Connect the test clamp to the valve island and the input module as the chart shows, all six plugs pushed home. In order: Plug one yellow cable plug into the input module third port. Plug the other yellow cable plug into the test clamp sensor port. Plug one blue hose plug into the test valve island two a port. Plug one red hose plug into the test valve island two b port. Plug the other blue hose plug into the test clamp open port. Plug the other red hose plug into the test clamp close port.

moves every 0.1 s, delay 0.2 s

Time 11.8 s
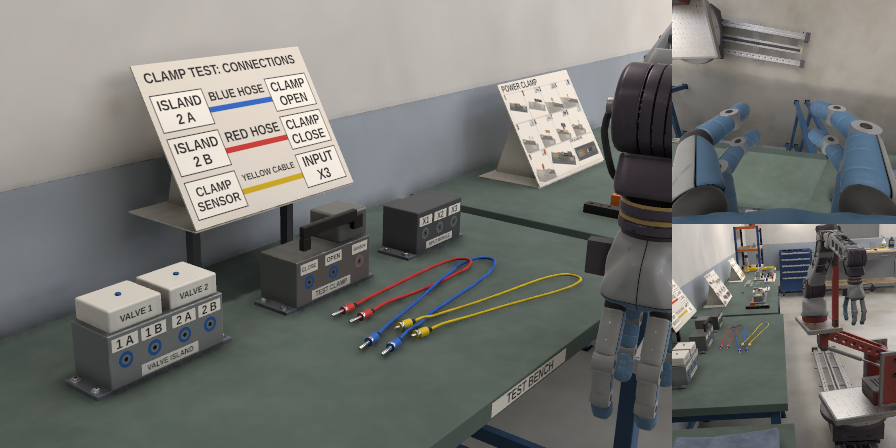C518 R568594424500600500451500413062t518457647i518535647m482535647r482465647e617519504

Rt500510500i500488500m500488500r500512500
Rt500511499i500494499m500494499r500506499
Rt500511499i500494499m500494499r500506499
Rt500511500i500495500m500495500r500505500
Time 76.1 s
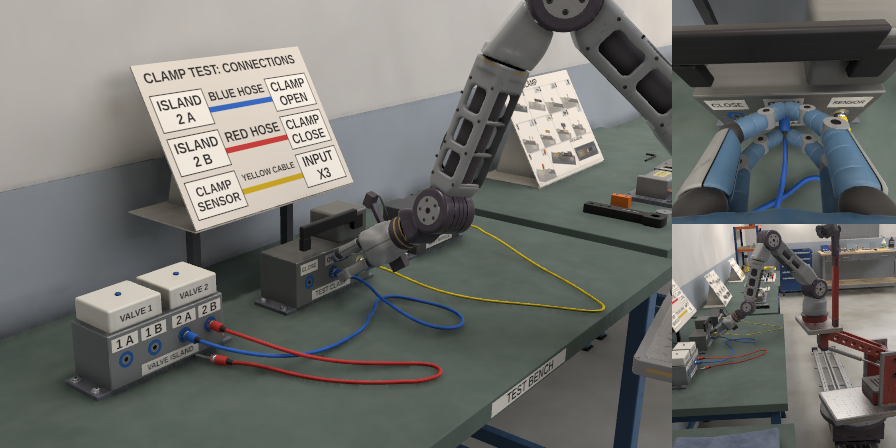C518 R505638618437557553564500577000t518496645i518505645m482509646r482491646e584516580

hold
Rt500528480i500459467m500457466r500543466
Rt500514491i500476485m500473484r500527484
Rt500496500i500500499m500496498r500503498
Rt500489502i500510502m500506501r500494501
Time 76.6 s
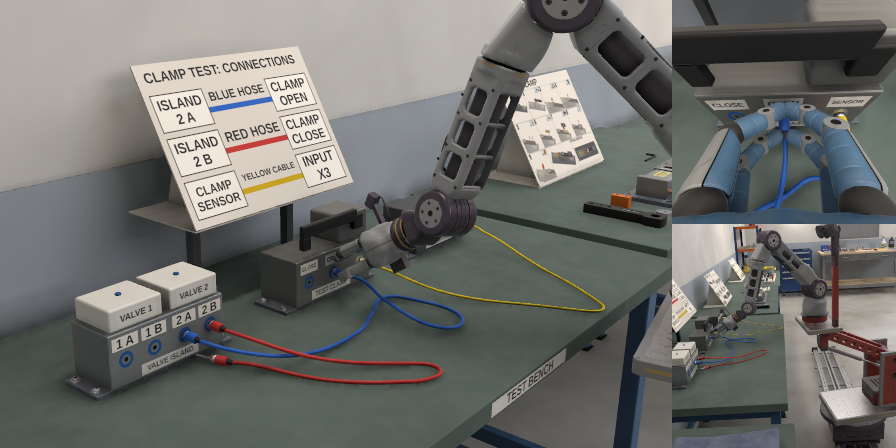C518 R505638618436556553564500577000t518496645i518505645m482509646r482491646e583516580

Rm500507501r500493501
Rm500507501r500493501
Rm500503500r500497500
Rm500500499r500500499
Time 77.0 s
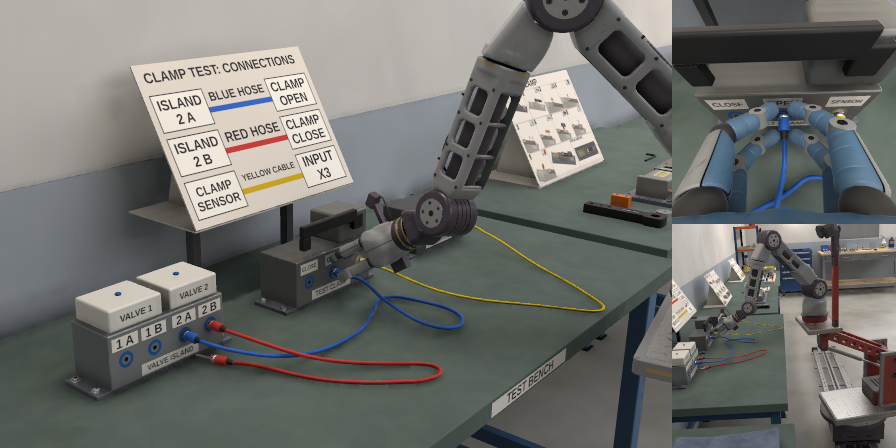C518 R506637618436555553564500577011t518486646i518513647m482515647r482486647e584516580

Rm500499500r500501500
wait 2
R505489495
R510479488499499499500t500498500i500502500m500501500r500499500
R511474475498495498500m500502500
R506480462498493497500
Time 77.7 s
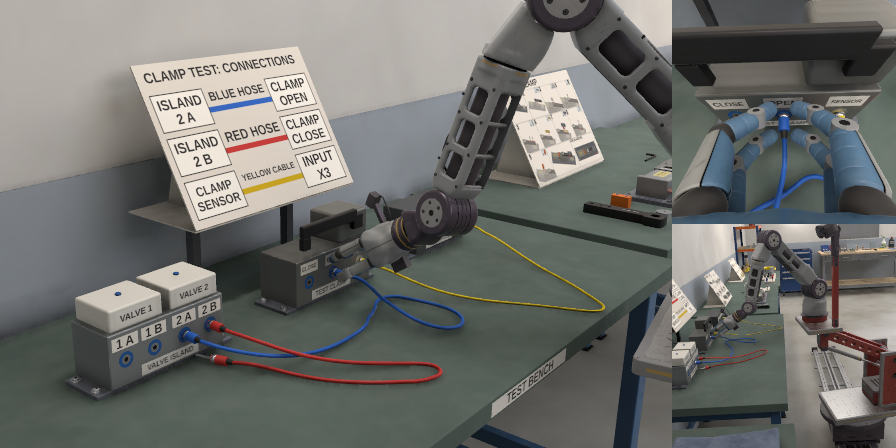C518 R507634616436556553564500577014t518485647i518515647m482516647r482484647e588512578

R495488450499492498500m500501500r500499500
R483498443499491499500
R477502440499491499500
R477502439499491499500
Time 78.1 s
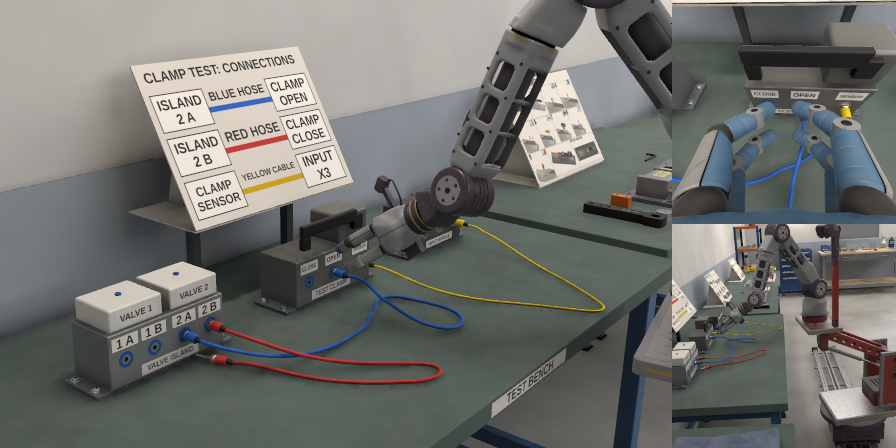C518 R508627602433558546557500582018t518483647i518517647m482517647r482483647e593507572

R477502438499490499500
R477503439499490499500
R477502439499491499500
R477504441499491499500
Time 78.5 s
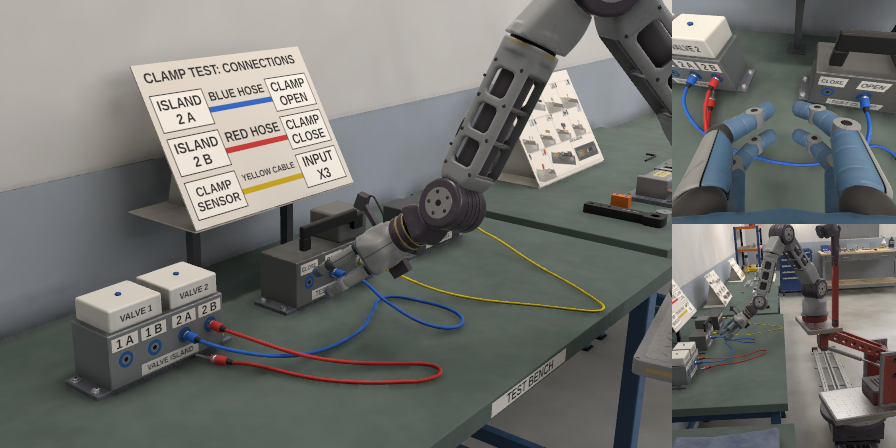C518 R499629576429560536545500589018t518483647i518517647m482517647r482483647e591509560

R479510446500491499500
R483519455500492499500
R488523467499494500500
R492522479499495500500
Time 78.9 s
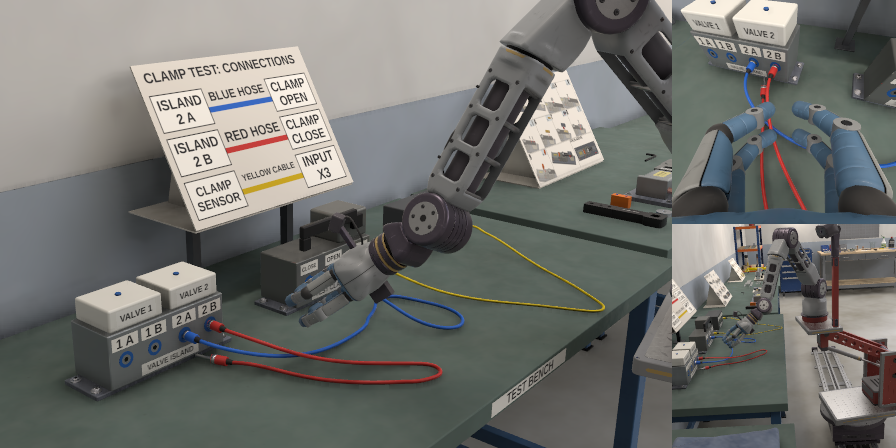C518 R488632549426561526533499595018t518483647i518517647m482517647r482483647e586517547

R496514490
hold
hold
R500500500
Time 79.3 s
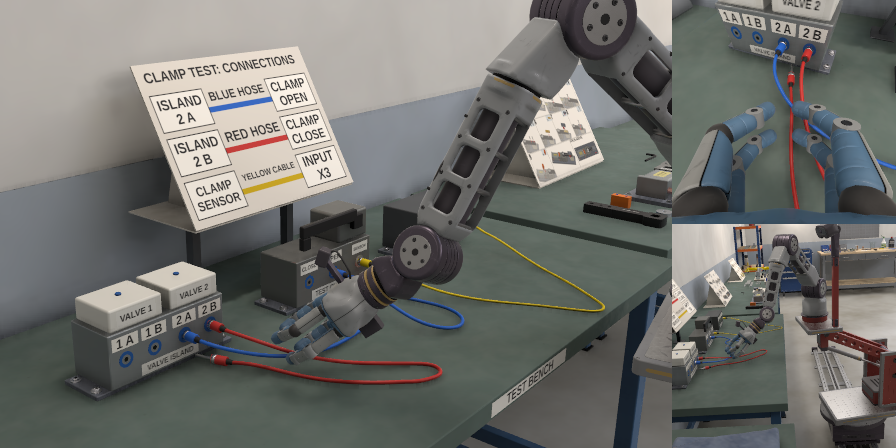C518 R485639541424562522527500596018t518483647i518517647m482517647r482483647e582521544

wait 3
R505507502
R509514504
R508517503
R504516501
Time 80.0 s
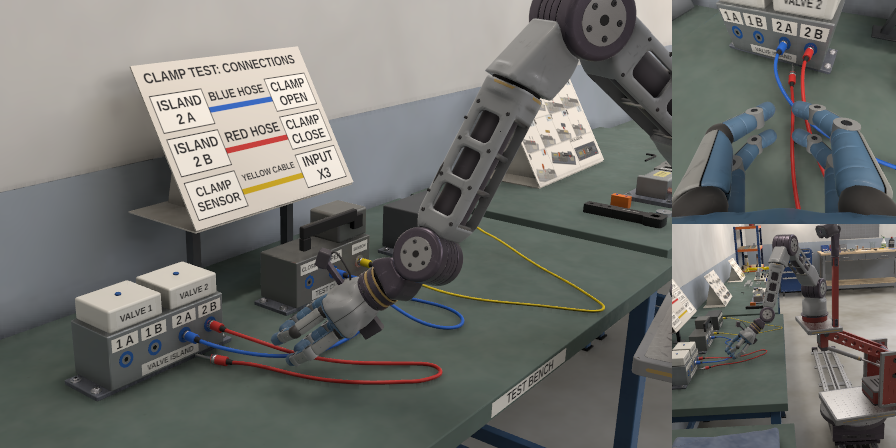C518 R486640541424562521527500596018t518483647i518517647m482517647r482483647e582522544

R501512495500498501500
R500509489500496501500
R499505481501493501500
R498502474501491501500
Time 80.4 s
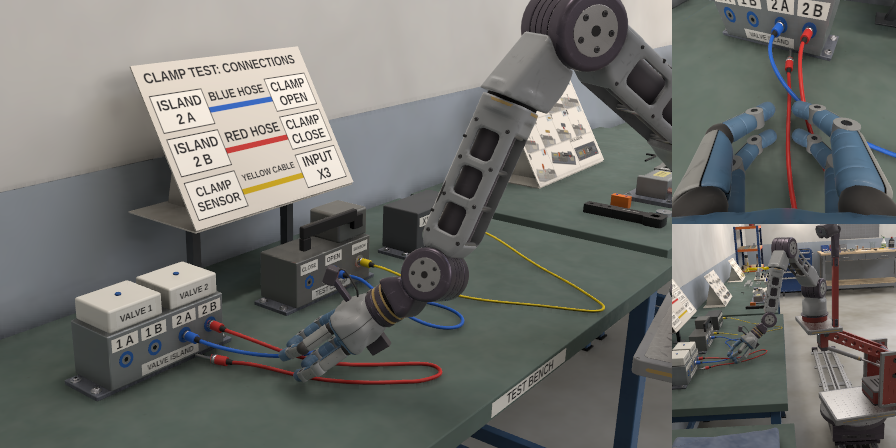C518 R488647540423561520525500597018t518483647i518517647m482517647r482483647e579526542

R498501471500490501500
R498501470500490501500
R498501470500490501500
R498499471500490502500t500502500i500498500m500497500r500502500
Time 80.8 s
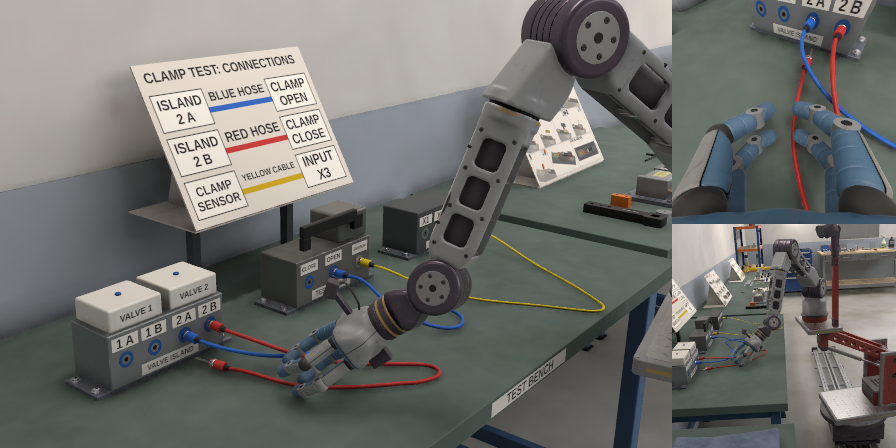C518 R487648529421560511513500599018t518483647i518517647m482518647r482483647e579527539

R493491481499492501500t500503499i500496499m500495499r500504499
R487483491499494501500t500507498i500490497m500490497r500510497
R476482498500494501500t500500501i500500499m500499500r500501500
R466488499500493501500t500498501i500503501r500498501
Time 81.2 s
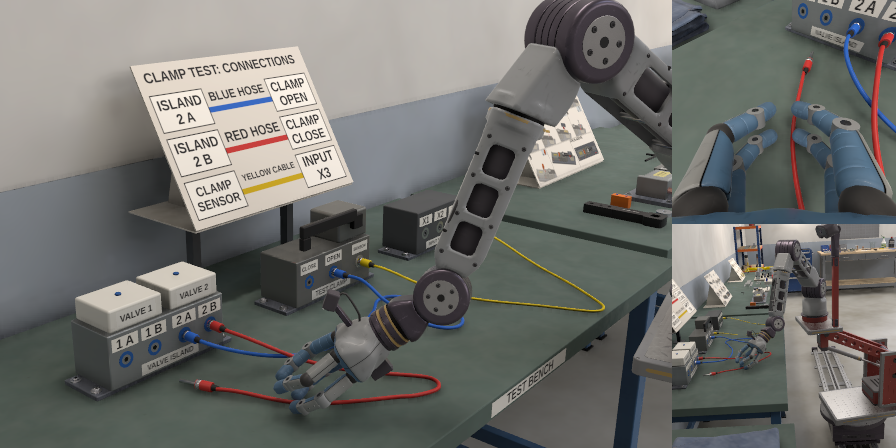C518 R485645519419559501501500600013t518485646i518514646m482515646r482485646e580526538

R458494500500492501500
R457498500499491501500
R461499499500491501500r500499500
R469499500500493501500r500499500
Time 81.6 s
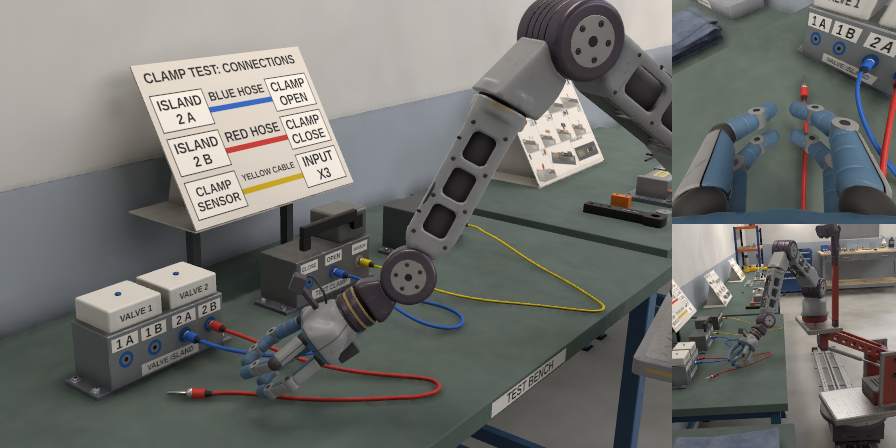C518 R470641518419558492490499600014t518485647i518515647m482515647r482486647e575531543

R482500500
hold
hold
hold
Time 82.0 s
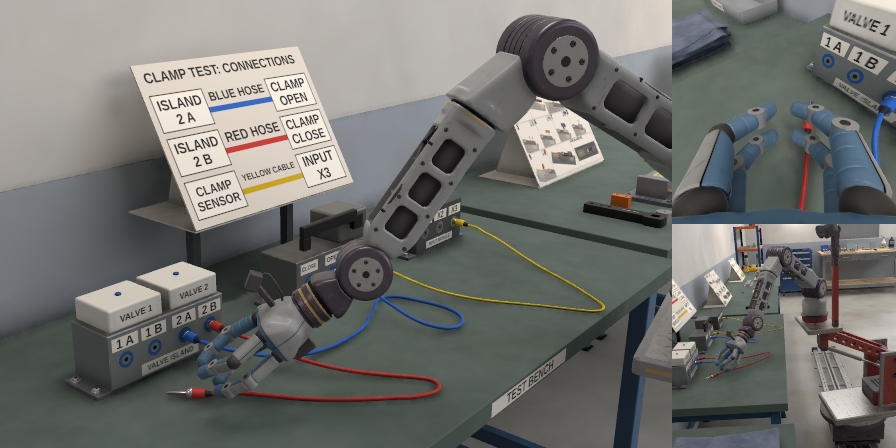C518 R460641518419557486482500598014t518485647i518515647m482515647r482485647e571535545

hold
R497497504500504500500
R494495509500508501500
R491497513499513501500
